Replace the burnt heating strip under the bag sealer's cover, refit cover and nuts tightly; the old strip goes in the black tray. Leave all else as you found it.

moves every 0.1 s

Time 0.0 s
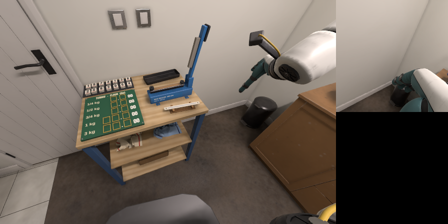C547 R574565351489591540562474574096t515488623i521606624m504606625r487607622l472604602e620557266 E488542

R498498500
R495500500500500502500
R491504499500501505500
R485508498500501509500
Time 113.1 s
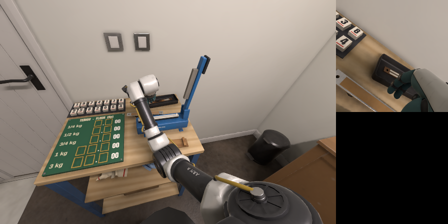C542 R472619392500600496481504598055t515512625i524581625m506581625r490540566l478539560e504612307 E465537

R482522513503502501500
R489521507503502501500
R494516502503501501500
R498508499
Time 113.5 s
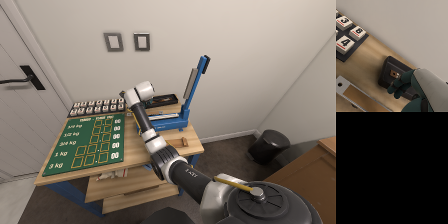C542 R468627395500600499483501598055t515512625i524581625m506581625r490540566l478539560e502612305 E465537

R500502499
hold
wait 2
R502505499501501500500t500505500i500495500m500495500
R503511499
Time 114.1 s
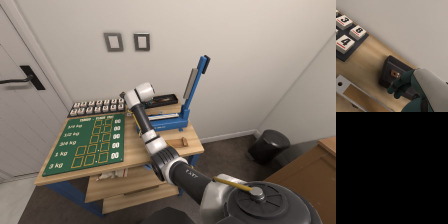C542 R468628395499600500483500599053t515512625i524581625m506580625r490540566l478539560e503613305 E465537

R504515499500501499500i500495500m500495500
R503512499500501499500t500504500i500495500m500495500
R502507499t500505500i500495500m500495500
Ri500495500m500495500
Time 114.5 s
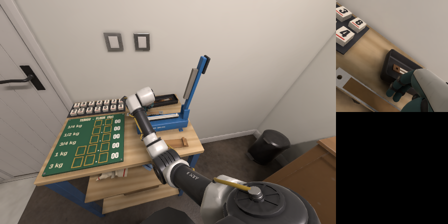C542 R470634395500600500484500599040t515518625i524574625m506573625r490540566l478539560e504615303 E465537

Rt500505500i500495500m500495500
Rt499505500i500495500m500495500
Rt499505500i500495500m500495500
Rt500506500i500495500m500495500
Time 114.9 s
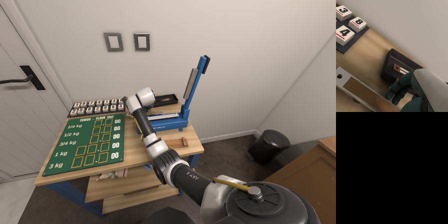C542 R470634395500600500484500599029t515524625i524568625m506567625r490540566l478539560e504615303 E465537

Rt500506500i500495500m500495500
Rt500501500i500495500m500499500
Rt500506498i499498499m500498499
Rt501509498i499498499m500497499r500500497l501500497
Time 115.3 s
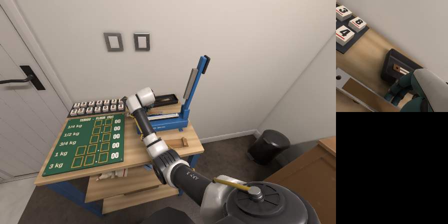C542 R470634395500600500484500599026t515524625i524564626m506565626r490540566l478539560e504615303 E465537

Rt501509498m500497499
Rt501509498i500496499m500496498r500500497
Rm500495498r500500497l500500498
R500497499
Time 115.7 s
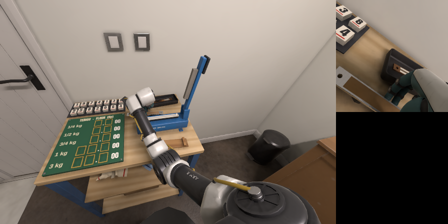C542 R470634395500600500484500599024t515526625i524565625m506565625r490540562l479539556e504615303 E465537

R500495499r500501497l500501498
R500492499
R500489499
R501486498
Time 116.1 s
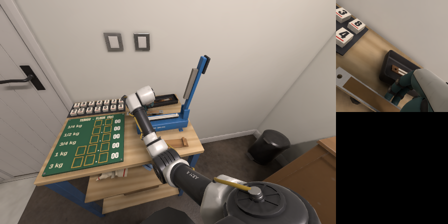C542 R470632395500600500484500599024t515526625i524565625m506565625r490541560l479540554e504614304 E465537

R502482497
R506477493499499500500
R512472488499498500500
R519470482499497500500
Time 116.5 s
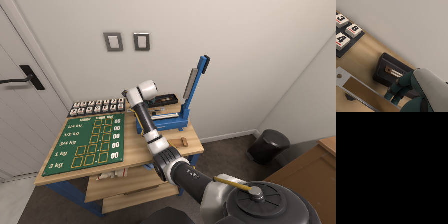C542 R472624393500600500483500599024t515526625i524565625m506565625r490541560l479540554e505614305 E465537

R525469476499497500500
R529471472500497500500
R530476469500497500500
R528483471500497499500
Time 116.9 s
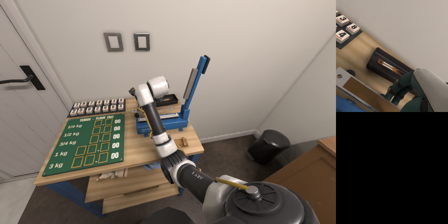C542 R483614383500600500479500598024t515526625i524565625m506565625r490541560l479540554e511617304 E465537

R524489474500498499500
R519494479500498500500
R514497484
R508498489500499500500
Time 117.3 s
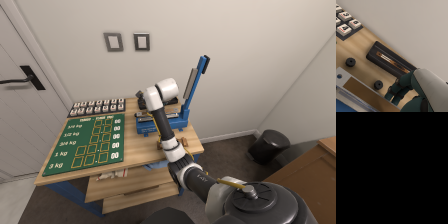C542 R491612375500600500477500597024t515526625i524565625m506565625r490541560l479540554e519621303 E465537

R503499494
hold
hold
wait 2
R501501499501500501500
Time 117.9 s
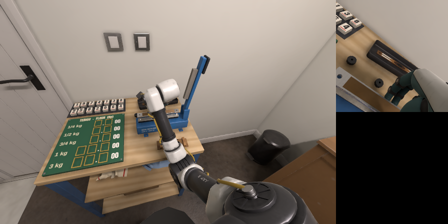C542 R492612374500600500476500597024t515526625i524565625m506565625r490541560l479540554e520622302 E465537

R501505499501499502500
R501506499
R500505498
R500503498
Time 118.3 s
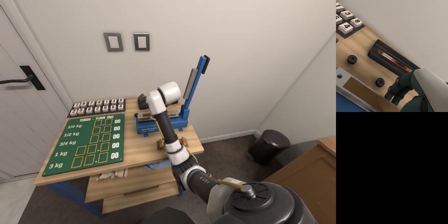C542 R492614374498600501475499597024t515526625i524565625m506565625r490541560l479540554e523623301 E465537

R499503498
R499501499
hold
hold
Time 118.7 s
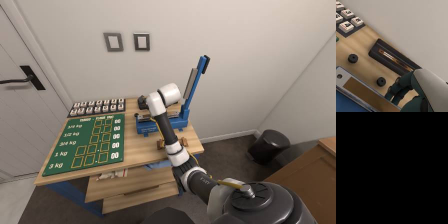C542 R492616374498600501475499597024t515526625i524565625m506565625r490541560l479540554e523624300 E465537

hold
R500499498
R500501498
R500503499
R500503499
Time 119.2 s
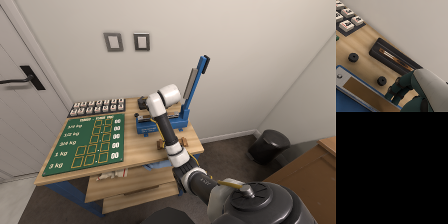C542 R492617374498600501475499597024t515526625i524565625m506565625r490541560l479540554e524624300 E465537

R500503499
R499503499
R499502499
R500501498
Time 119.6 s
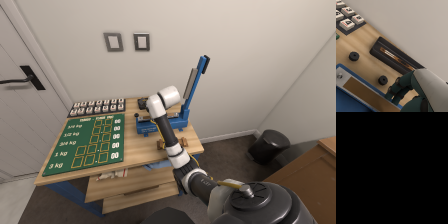C542 R492619374498600501475499597024t515526625i524565625m506565625r490541560l479540554e524625299 E465537

R500500498
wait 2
Rt501506499m500497499r500501499l500500499
Rt500502500i500499500m500499500r500500499l500500499
R500497499t500499500i500501500m500501500r500499500l500500501
R500495499t500497500i500504500m500503500r500500501l500500501
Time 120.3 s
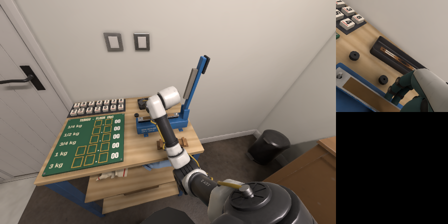C542 R492619374498600501475499597026t515525625i524566626m507566626r490541559l478540554e524625299 E465537

R500492499t500495500i500505500m500505500
R500488498t500484500i500516500m500516500r500500502l500500502
R501485495501500500500i500516500m500516500r500499504
R503483493503500500500t500490499r500499505
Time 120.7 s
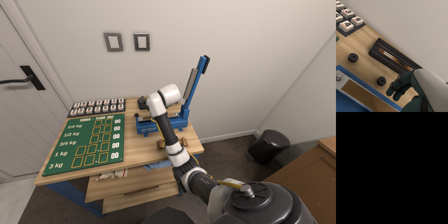C542 R492616374498600501475499597046t515516625i524576626m507576626r490541561l478540556e524624300 E465537

R505481490l500500502
R506480489502500501500
R503482493r500500501
R499485500500500500500l501499502
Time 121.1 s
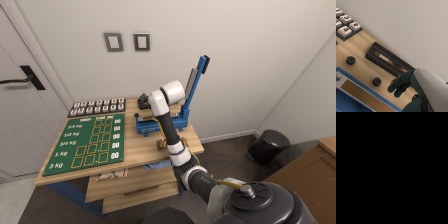C542 R494609371497600504476495597060t515510624i524584626m507584626r490540565l478540558e524623301 E465537

R495492506499500499500
R493498508
R495505506498500500500
R497508503498500500500
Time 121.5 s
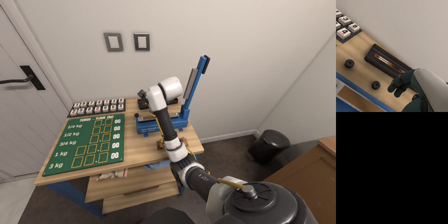C542 R493608373498600502475497597060t515509624i524584626m507584626r490540566l479539559e521621303 E465537

R499506501
hold
hold
hold
Rt500499500i499501500m500499499
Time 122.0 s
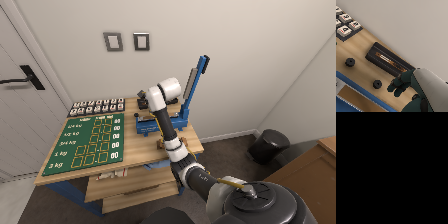C542 R492610374498600501475498597060t515509624i524584626m507584626r490540566l479539559e522622303 E465537

Rt500495501i497506501m499489496
Rt500487501i495514500m498470480
Rt500482499i493518498m499464463
Rt500484498i494514497m501472459
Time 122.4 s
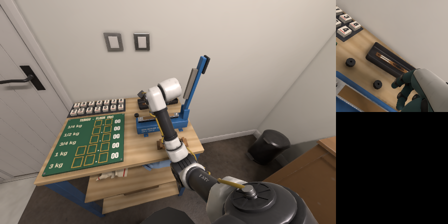C542 R492610374498600501475498597066t515495624i518601625m505550597r490540566l479539559e522622303 E465537

hold
hold
Rm500499494
Rm500501495
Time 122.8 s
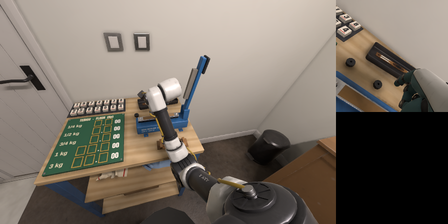C542 R492610374498600501475498597071t515488623i516605623m506543577r490540566l479539559e522622303 E465537

Rm500501496
Rt500504501i499497501
R495495501t500517502i499481502
R489491504500499500500t500516501
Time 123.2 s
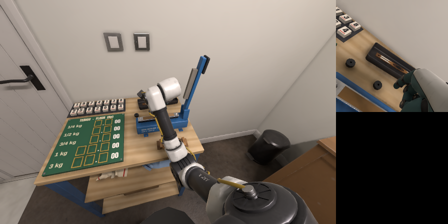C542 R492610374498600501475498597064t515493624i515600625m506544574r490540566l479539559e521621303 E465537

R478490509500497499500t500513500
R468492514500496499500t500509500
R459497519500495499500i500496500
R454501522500495500500t500506500i500495500
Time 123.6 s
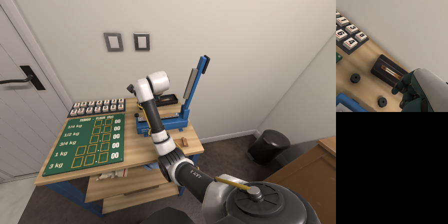C542 R478608381499600500470500595040t515509625i515585625m506544574r490540566l479539559e509616305 E465537

R453508523500494500500
R455513521500495500500t501503500i501497500m500500499l500500499
R462520518500495500500t500499500i500499500m500500499l501500500
R468525515501495500500t500501500i500497500l501500500
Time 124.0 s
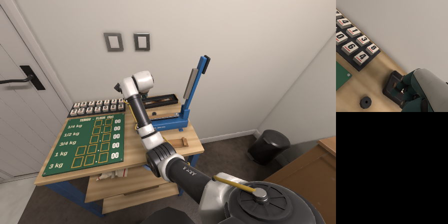C542 R462614389500600499463501593036t515512625i515581625m506544573r490540566l479539559e499609306 E465537

R477530510501496500500t500499500i499500500m500500501l500500501
R485532507501496500500t500501500i500501500
R492529503500497500500
R496522501500497500500
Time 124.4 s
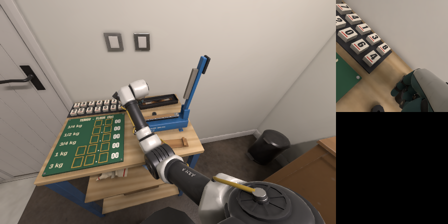C542 R456626392500600499458501591036t515512625i515581625m506544574r490540566l479539560e498609305 E465537

R499513499
hold
hold
hold
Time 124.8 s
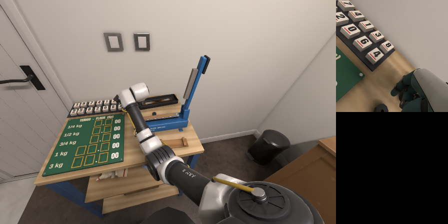C542 R456629392500600499457501590036t515512625i515582625m506544574r490540566l479539560e498610304 E465537

R499498499
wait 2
R500505499501500500500t500505500i500495500
R500512500
R500517500i500495500
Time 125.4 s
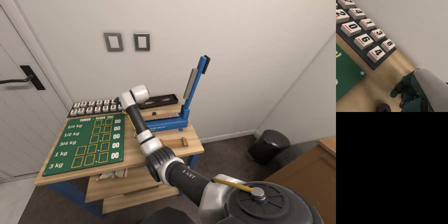C542 R456632393500600500457500590030t515516625i515578625m506544574r490540566l479539560e499611304 E465537

R500514500500500501500t500504500i500495500
R500509499t500504500i500495500
Rt500504500i500495500
R499498498501500500500t500504500i500494500
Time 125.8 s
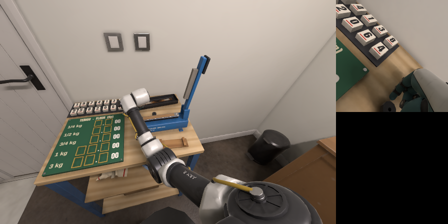C542 R456636393500600500457500590024t515520625i515573626m506544574r490540566l479539560e500612303 E465537

Rt500505500i500494500
Rt500505500i500494500
R500498499t500505500i500494500
Rt499505500i500494500
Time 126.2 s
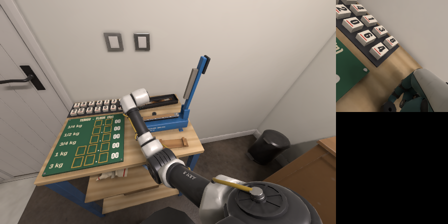C542 R456636393500600500457499590015t515525625i515566626m506544574r490540566l479539560e499613303 E465537

Rt499502500i500494500
Rt500504499i501495499m500500499l500500499
Rt501509497i501492497m500500497r500501498l500500498
Rt502514496i502489496r500500497l501500497
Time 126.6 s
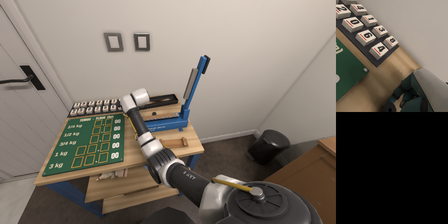C542 R456636393500600500457499590013t515526624i515564626m506544573r490540565l478539559e499613303 E465537

Rm500500497
Ri502488497m500500497r500500497l501501497
R500496499m500500497r500500497
R500494499t500512497m500500497l500500498
